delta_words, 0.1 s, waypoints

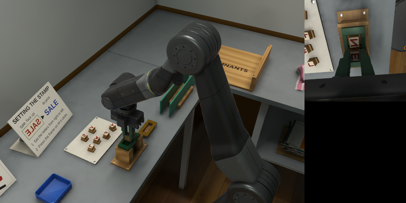R -81 886 866, 1 100 1, 88 0 -47, 17. Base. Camera 995, 0 64 77, 100 -1 0

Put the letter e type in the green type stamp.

R right 1 down 10 away 3 tipaway 0 close 17 B500500500
